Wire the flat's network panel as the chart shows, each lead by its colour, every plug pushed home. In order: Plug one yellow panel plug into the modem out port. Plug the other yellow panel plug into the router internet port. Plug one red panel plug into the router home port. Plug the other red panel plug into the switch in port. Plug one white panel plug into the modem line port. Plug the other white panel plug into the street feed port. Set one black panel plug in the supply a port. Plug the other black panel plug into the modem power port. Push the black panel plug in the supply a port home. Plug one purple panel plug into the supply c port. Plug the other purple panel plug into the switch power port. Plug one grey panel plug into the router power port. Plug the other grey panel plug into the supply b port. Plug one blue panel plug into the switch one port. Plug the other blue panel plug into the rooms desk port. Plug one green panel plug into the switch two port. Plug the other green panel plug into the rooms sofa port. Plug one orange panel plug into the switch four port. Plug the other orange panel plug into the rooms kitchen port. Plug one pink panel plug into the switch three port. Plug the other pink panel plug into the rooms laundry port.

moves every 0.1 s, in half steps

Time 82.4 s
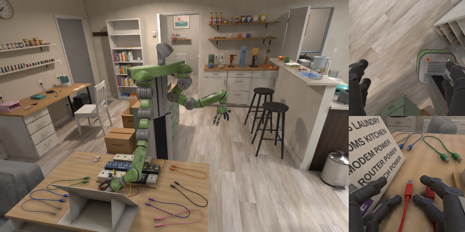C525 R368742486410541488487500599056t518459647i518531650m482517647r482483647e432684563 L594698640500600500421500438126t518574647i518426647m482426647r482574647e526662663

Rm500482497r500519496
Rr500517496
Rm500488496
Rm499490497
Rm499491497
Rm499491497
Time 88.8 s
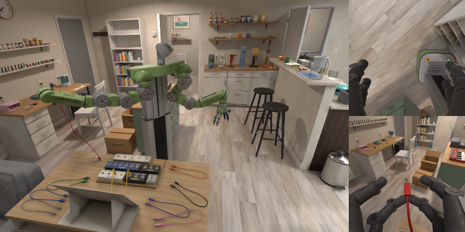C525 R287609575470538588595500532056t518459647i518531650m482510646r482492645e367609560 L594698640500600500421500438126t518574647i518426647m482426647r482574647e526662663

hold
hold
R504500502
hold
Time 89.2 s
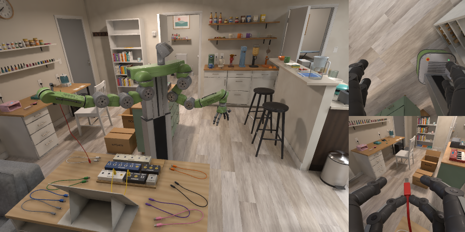C525 R287609574470538588595500532056t518459647i518531650m482510646r482492645e367609560 L594698640500600500421500438126t518574647i518426647m482426647r482574647e526662663

R504498502
hold
hold
hold
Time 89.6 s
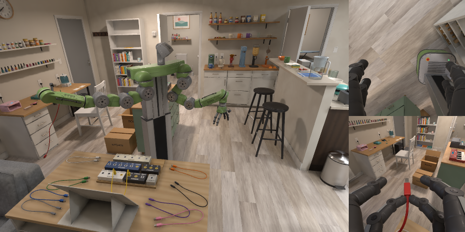C525 R287609574470538588595500532056t518459647i518531650m482510646r482492645e367609560 L594698640500600500421500438126t518574647i518426647m482426647r482574647e526662663

hold
hold
hold
hold
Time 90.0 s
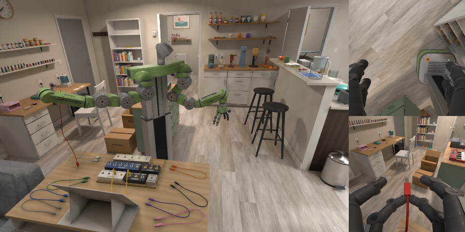C525 R287609574470538588595500532056t518459647i518531650m482510646r482492645e367609560 L594698640500600500421500438126t518574647i518426647m482426647r482574647e526662663

R504516502
R507536500498500501500
R512554496489498505500
R521560492475494510500
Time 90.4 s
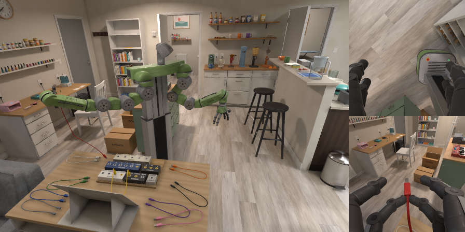C525 R289617574468542585594504533056t518459647i518531650m482510646r482492645e368616560 L594698640500600500421500438126t518574647i518426647m482426647r482574647e526662663

R533566488458488517500
R546566482447484523500
R559566475440482523500
R568568468440480519500
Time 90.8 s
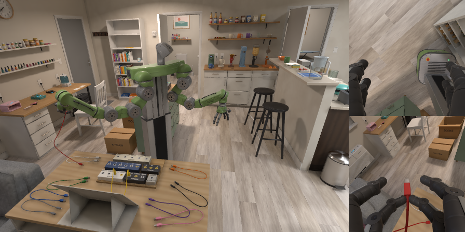C525 R298632568451563560587532538056t518459647i518531650m482510646r482492645e377638565 L594698640500600500421500438126t518574647i518426647m482426647r482574647e526662663

R577572460440480513500
R582574453441480508500
R586574448444480501500
R588574447448482496500
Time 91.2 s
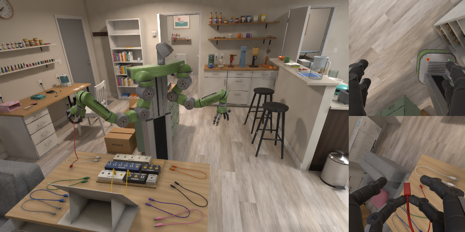C525 R315648557440577523579551534056t518459647i518531650m482510646r482492645e392654573 L594698640500600500421500438126t518574647i518426647m482426647r482574647e526662663

R588574447453486489500
R586574448457488484500
R586576448460492479500
R586580448463496475500
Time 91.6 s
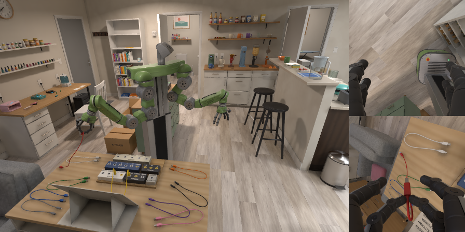C525 R333663546448585495582552525056t518459647i518531650m482510646r482492645e406663582 L594698640500600500421500438126t518574647i518426647m482426647r482574647e526662663

R584582449463500470500
R584584452464502467500
R583586455466508463500
R582588456468512459500
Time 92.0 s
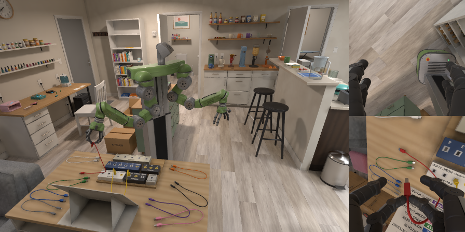C525 R351680536467591475593536511056t518459647i518531650m482510646r482492645e417669590 L594698640500600500421500438126t518574647i518426647m482426647r482574647e526662663

R579592459467518454500
R576596462466522453500
R568598468466526453500
R560598474470528458500
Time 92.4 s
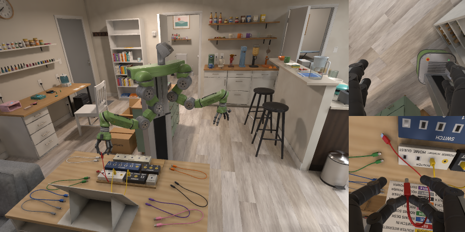C525 R366699528491590457599506491056t518459647i518531650m482510646r482492645e425675597 L594698640500600500421500438126t518574647i518426647m482426647r482574647e526662663

R543600481482520471500
R526600489
R509588496
R503574500
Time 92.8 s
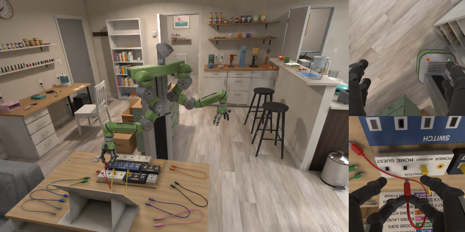C525 R372717525496588453599497484056t518459647i518531650m482510646r482492645e431681602 L594698640500600500421500438126t518574647i518426647m482426647r482574647e526662663

R498554501
R500538503
R500518503
hold
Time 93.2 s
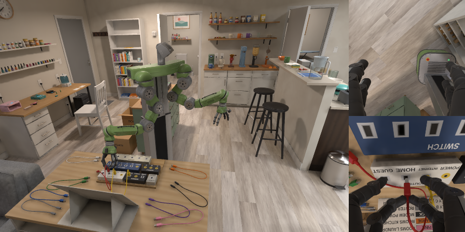C525 R372724526496588453599496484056t518459647i518531650m482510646r482492645e433684603 L594698640500600500421500438126t518574647i518426647m482426647r482574647e526662663

hold
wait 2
R499500498
R497500500
hold
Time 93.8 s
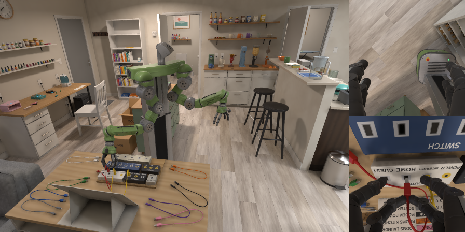C525 R371724525496588453599497484056t518459647i518531650m482510646r482492645e432684603 L594698640500600500421500438126t518574647i518426647m482426647r482574647e526662663

R498498501
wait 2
R500502503498498501500
R500506503
R500508503497498500500
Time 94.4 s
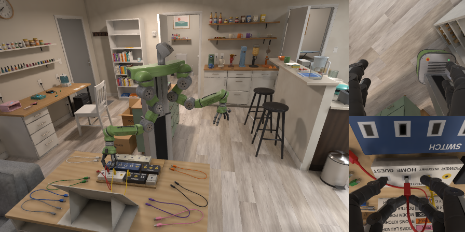C525 R371725525496588453599497485056t518459647i518531650m482510646r482492645e433684603 L594698640500600500421500438126t518574647i518426647m482426647r482574647e526662663

R498506501497500500500
R498506501
R500506500
R501508502
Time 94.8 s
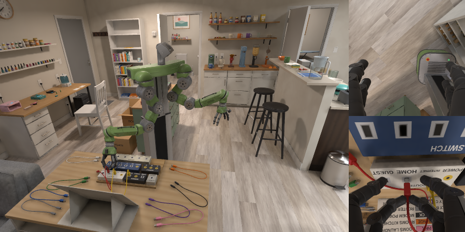C525 R371726525496587452599497485056t518459647i518531650m482510646r482492645e433684603 L594698640500600500421500438126t518574647i518426647m482426647r482574647e526662663

R501508502
R500510503
R500512503
hold
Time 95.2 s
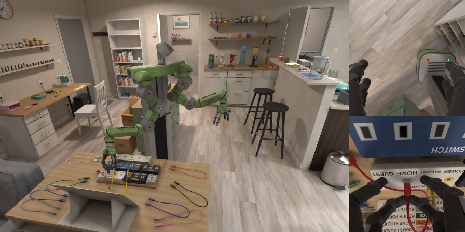C525 R371727525496587451599497485056t518459647i518531650m482510646r482492644e433685603 L595698641500600500421500438126t518574647i518426647m482426647r482574647e526662663

hold
hold
R500512500
R501518502
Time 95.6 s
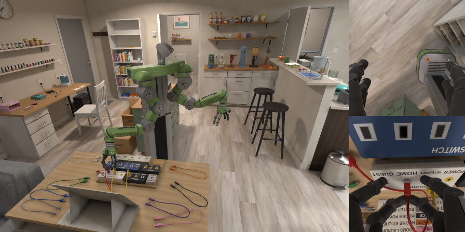C525 R371727525495587451599497485056t518459647i518531650m482510645r482492644e433685603 L595698641500600500421500438126t518574647i518426647m482426647r482574647e526662663

R501520502
R501520502
R501522502
R502526503
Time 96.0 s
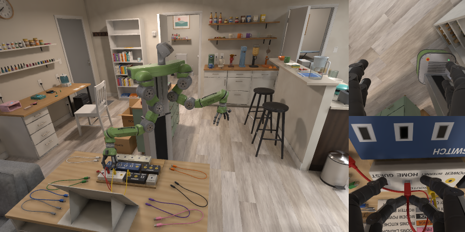C525 R371728525495587450599497485056t518459647i518531650m482510645r482492644e433685603 L595698641500600500421500438126t518574647i518426647m482426647r482574647e526662663

R502530503
R504532502
R503534500
R501532502
